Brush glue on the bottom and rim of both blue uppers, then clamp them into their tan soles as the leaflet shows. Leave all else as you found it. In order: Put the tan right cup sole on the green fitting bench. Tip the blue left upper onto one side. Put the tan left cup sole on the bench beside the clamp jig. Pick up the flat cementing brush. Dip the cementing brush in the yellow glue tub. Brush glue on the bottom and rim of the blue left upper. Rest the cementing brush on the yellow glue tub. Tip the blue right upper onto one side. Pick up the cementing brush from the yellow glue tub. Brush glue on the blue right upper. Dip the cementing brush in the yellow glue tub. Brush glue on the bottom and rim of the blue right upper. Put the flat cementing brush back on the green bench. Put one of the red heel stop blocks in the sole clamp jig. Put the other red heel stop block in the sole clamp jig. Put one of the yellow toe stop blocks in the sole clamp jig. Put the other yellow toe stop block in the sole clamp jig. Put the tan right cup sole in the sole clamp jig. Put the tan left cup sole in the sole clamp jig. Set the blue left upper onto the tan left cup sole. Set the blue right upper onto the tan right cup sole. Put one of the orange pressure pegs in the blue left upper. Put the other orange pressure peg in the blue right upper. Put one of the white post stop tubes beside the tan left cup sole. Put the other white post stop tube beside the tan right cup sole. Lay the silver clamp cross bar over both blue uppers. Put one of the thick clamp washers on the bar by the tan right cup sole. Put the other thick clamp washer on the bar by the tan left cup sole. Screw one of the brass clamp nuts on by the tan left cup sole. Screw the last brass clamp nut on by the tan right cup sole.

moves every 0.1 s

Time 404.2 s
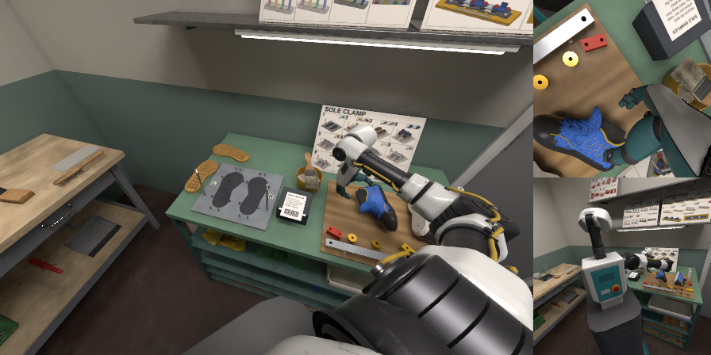C546 R581639371568573499427568502074t515504625i523590626m507595626r490540567l479539560e596587301 E470545

R469492526500501519500t500503499i500498499m500489499
R463491531500501523500t500503500i500497500m500496500
R460491534500501526500m500495500
R458490535501501527500t500506500m500499500r500500499
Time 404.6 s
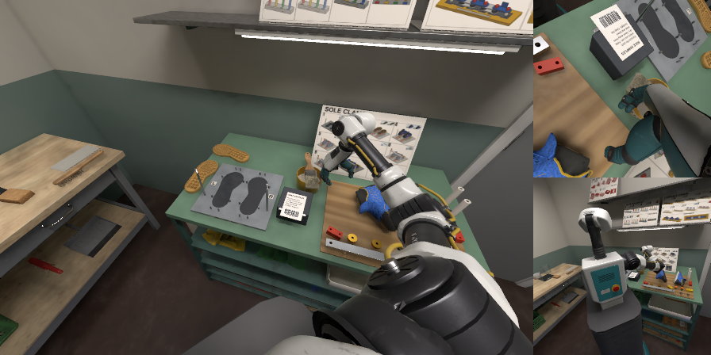C546 R565637385540592498408540503064t515507624i523586626m506587626r490540566l479539560e582596310 E470545

R458490534501500526500t500501500m500497500
R461491531501500523500t500505500i500498500m500498500
R464493527502501521500t500498500i501500500m500499500
R472495520502501516500
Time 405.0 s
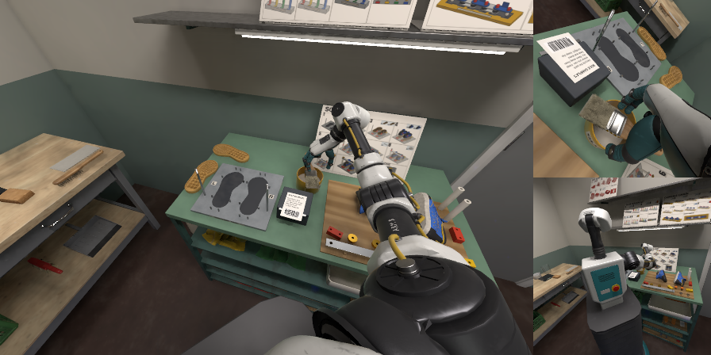C546 R548635397508600499400508504060t515510624i524585626m506585626r490540566l479539560e567595321 E470545

R480496514502501511500
R489496506501501506500
hold
R500498498
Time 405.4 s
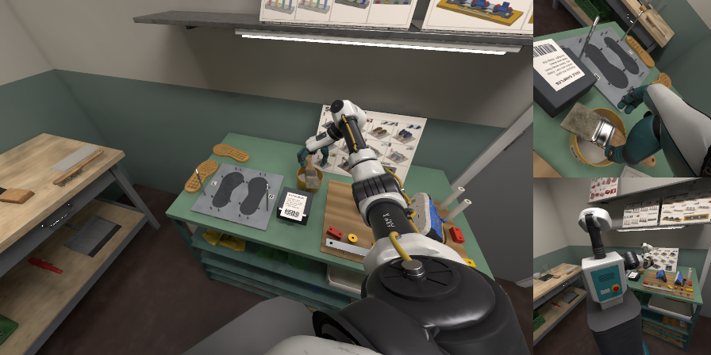C546 R544634401500600499400500505062t515508624i524586626m506585626r490540566l479539560e563593324 E470545

R501498498501500500500
hold
hold
R500511497t500502500i499500500m500499500
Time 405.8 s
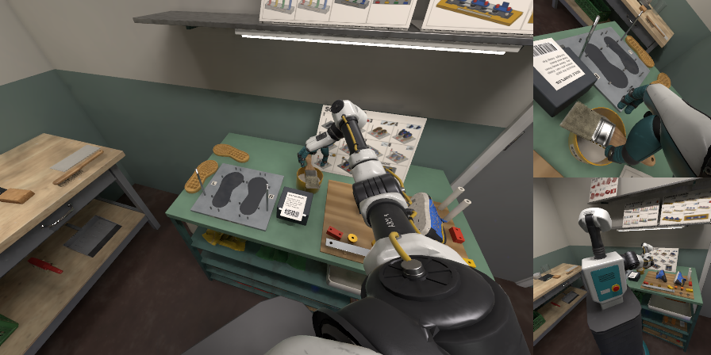C546 R544634401500600500400500505062t515508624i524586626m506585626r490540566l479539560e563593324 E470545

R501523496t500507500i499498500m500496500r500500499l500501499
R501527496t500503500i499500500m500498500r500499500l500501500
R500522497t500508500i500496500m500496500r500500499l500500499
R499517498t500497500i500499500m500501500r500500501l500500501
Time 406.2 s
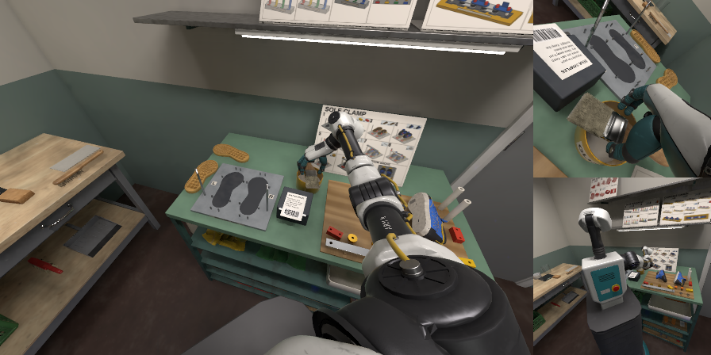C546 R545646400500600500400500505053t515514624i523584626m506582626r490540565l479539559e561596323 E470545

R499511498m500502500
R500504498
hold
hold
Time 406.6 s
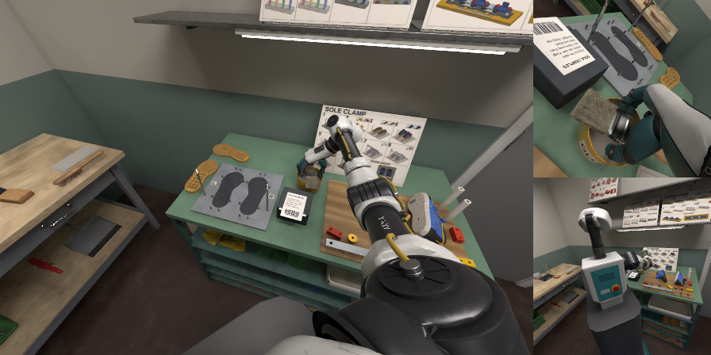C546 R545648400500600500400500505059t515510624i523584626m506584626r490540566l478539560e560596323 E470545

hold
R499498498
hold
Rt500505500i500496500m500495500
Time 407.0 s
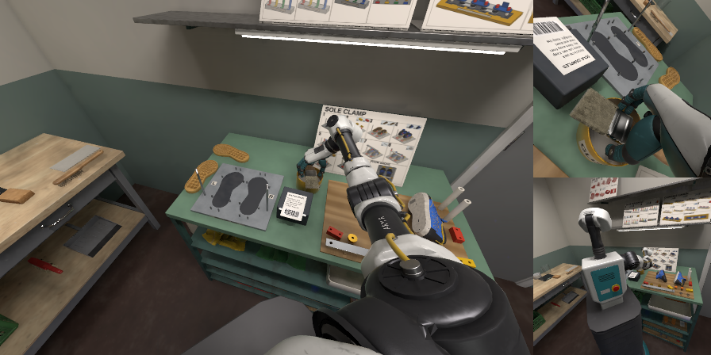C546 R545648400500600500400500505059t515510624i523584626m506584626r490540566l478539560e560596323 E470545

hold
Rt500505500i500496500m500495500
Rt500504500i500495500m500495500
Rt500504500i500495500m500495500
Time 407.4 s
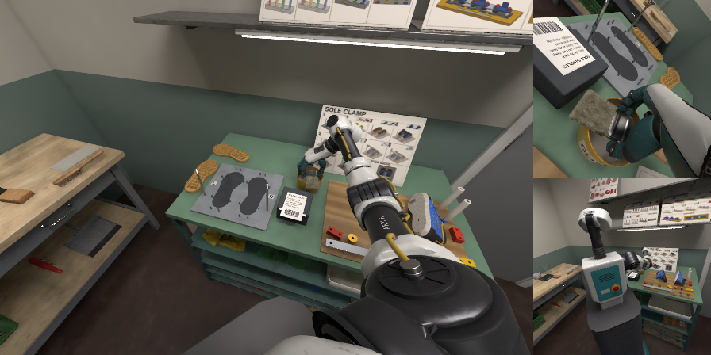C546 R545648400500600500400500505049t515514625i523578626m506578626r490540566l478539560e560596323 E470545

Rt500499500i500495500m500499500
Rt501510499i500496499m500495499r500500499l500500499
Rt502523496i499491498m500490497r500500497l500500497
Rt503533492i499487497m499486495l501500497
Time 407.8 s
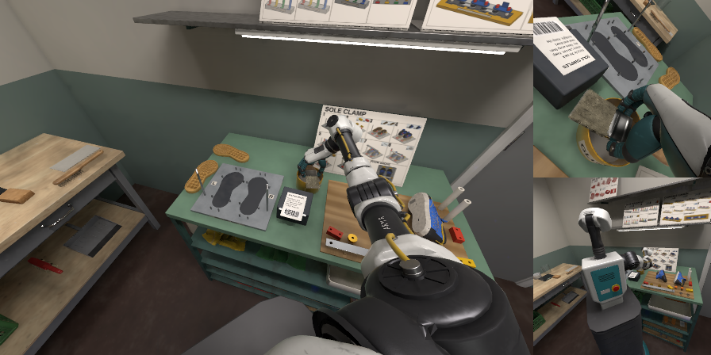C546 R545648400500600500400500505046t515516624i523577625m507577625r490540564l478539558e560596323 E470545

Rt502531492i499486497r500500497
Rt502531492i499484497m499484496r500500497l501501498
Rl501500498
Rr500500497l500500498
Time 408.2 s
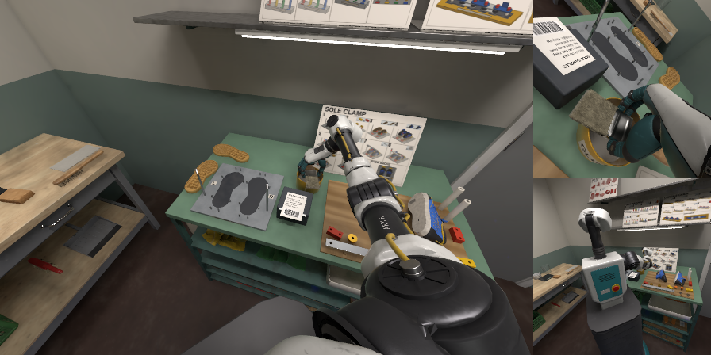C546 R545648400500600500400500505045t515516624i523576625m506577625r490540561l479540555e560596323 E470545

Rr500500497l500500498
R500497497
Rr500501497l500501498
hold
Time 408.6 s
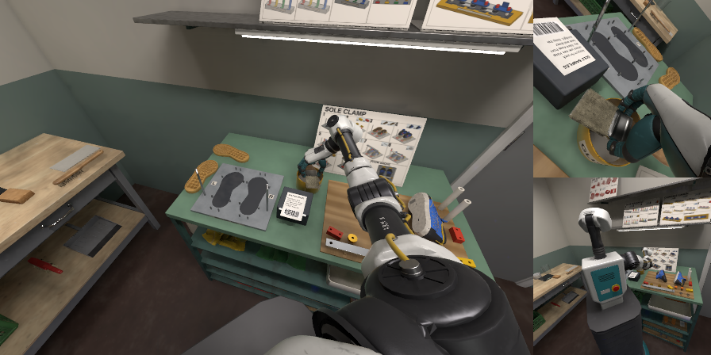C546 R545648400500600500400500505045t515516624i524576625m506576626r490541558l479540553e560596323 E470545

R499497498
Rr499501499l500501498
R499495498
R500484498501500500500
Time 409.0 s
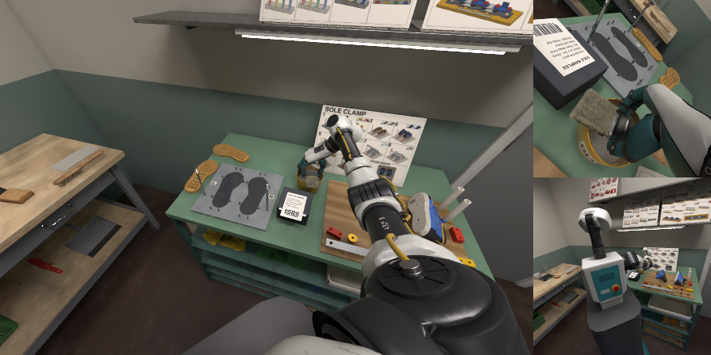C546 R545647400500600500400500505045t515516624i524576625m506577626r490542557l478542551e560596323 E470545

R501472499503500499500r500502499
R501471502511503497500
R500478504518505496500
R501482504525507495500
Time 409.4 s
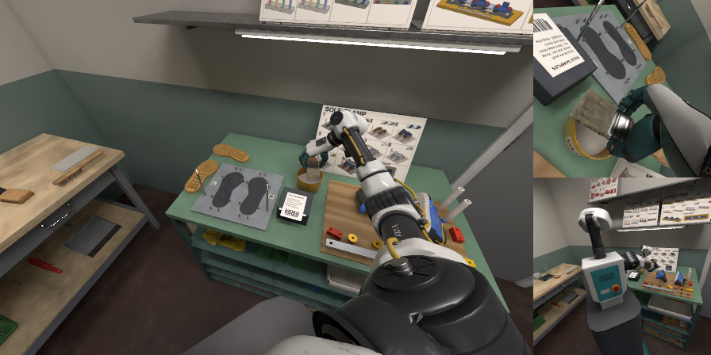C546 R545637403505598518401504510045t515516624i524576625m506576626r490543556l478542551e570598317 E470545

R501483504529508494500
R501483504531508494500
R500482505533508494500
R499483505533506495500
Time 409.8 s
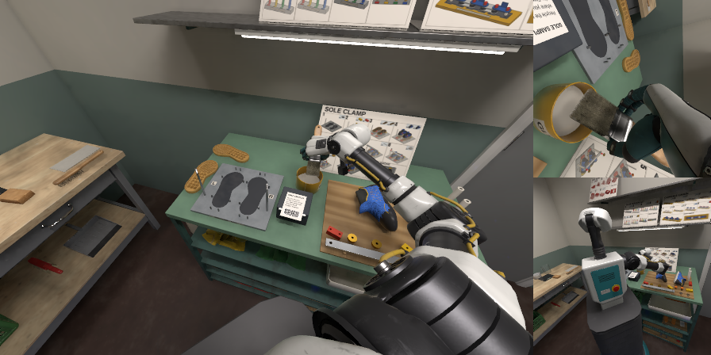C546 R546630407518579558403505524045t515516624i524576625m506576626r490543556l478542551e589595303 E470545

R499485504529505497500
R500488504522503498500
R501492503516502498500
R500495501510501498500
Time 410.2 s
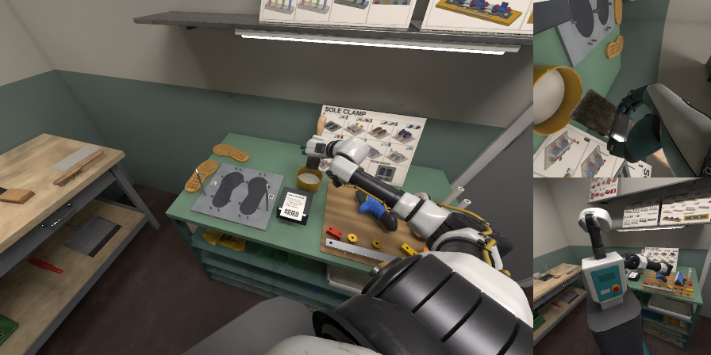C546 R547625409523559577404500529045t515516624i524576625m506576626r490543556l478542551e595594296 E470545

R500497500
R500498500502500500500
hold
hold
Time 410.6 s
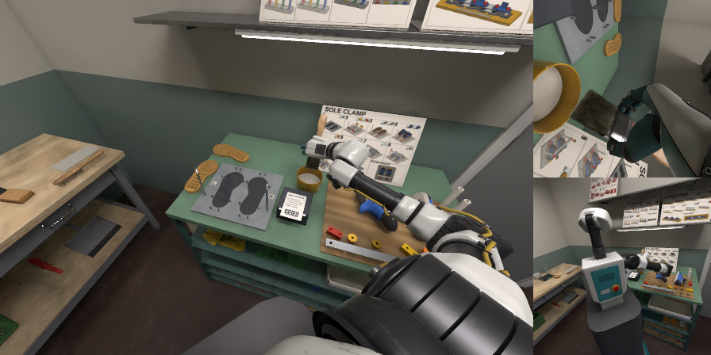C546 R547625409523557579404499529045t515516624i524576625m506576626r490543556l478542551e595595295 E470545

R498509497500500499500
R497521495
R496528494501500499500
R497528494
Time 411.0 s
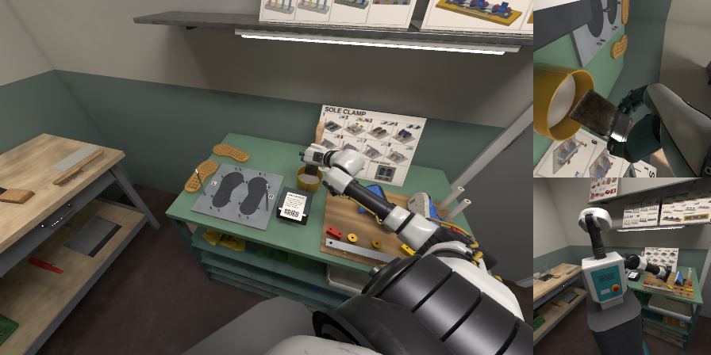C546 R546634408524556579404500529045t515516624i524576625m506576626r490543556l478542551e592602292 E470545

R497526495501499499500
R498524495
R498521496
R499519497
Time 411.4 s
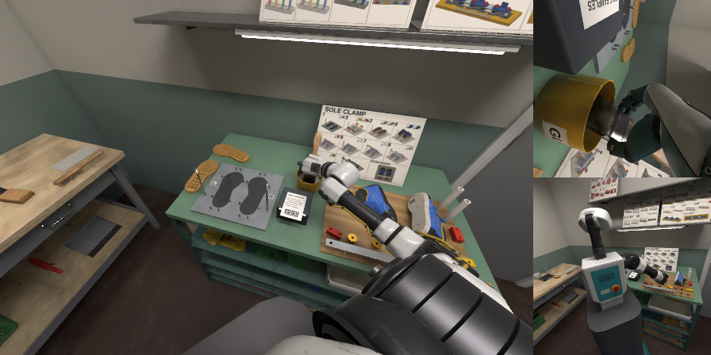C546 R546645406524556580404501528045t515516624i524576625m506576626r490543556l478542551e587610288 E470545

R499510500
R500503503
R500498504
R501498504
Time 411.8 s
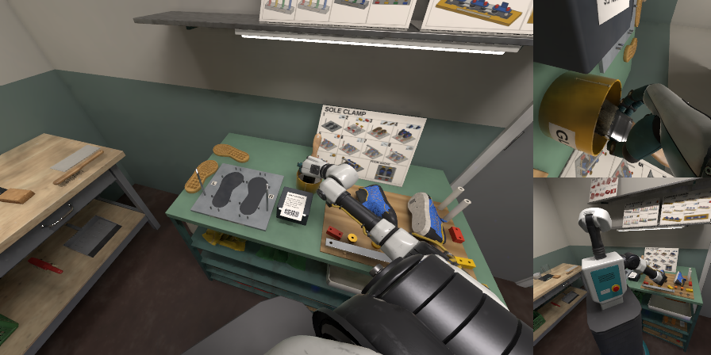C546 R546647408524556580404501528045t515516624i524576625m506576626r490543556l478542551e584612289 E470545

hold
hold
R499498499t501531492m500484495
hold
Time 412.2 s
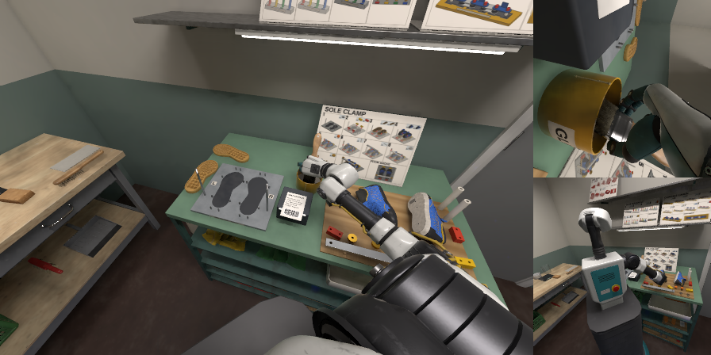C546 R546647408524556580404501528045t515516624i524576625m507576626r490543556l478542551e584612289 E470545

hold
hold
R499498500
R499499500
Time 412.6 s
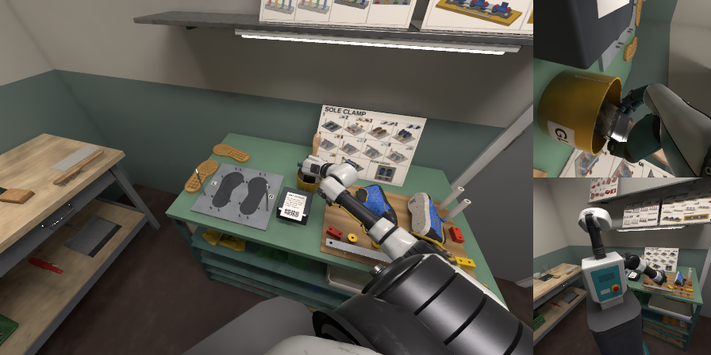C546 R546647408524556580404501528045t515516624i524576625m507577626r490543556l478542551e584612289 E470545

R499499500
hold
hold
hold
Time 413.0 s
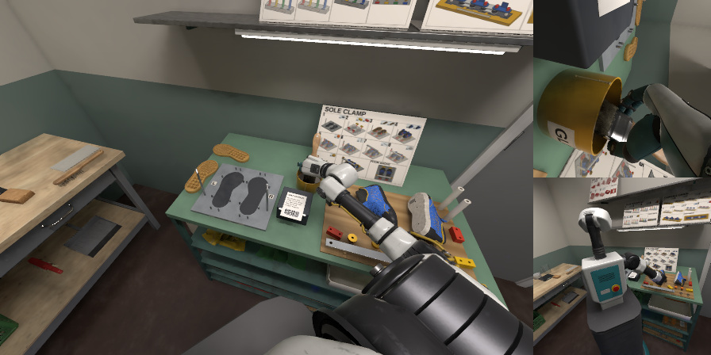C546 R546647409524556580404501528045t514516624i524576625m507577626r490543556l478542551e584613289 E470545

R499490499
R499481499
R499475498
R499473498
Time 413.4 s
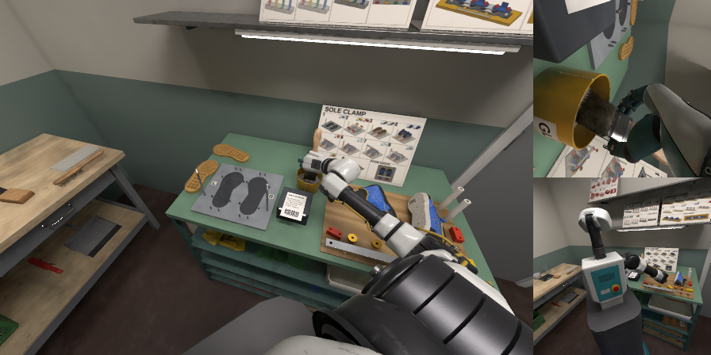C546 R546640408524556580404501528045t514516624i524576625m507577626r490543556l478542551e587609290 E470545

R499468499
R501465500499502500500
R508470498498509500500t503531492
R515480495497517500500
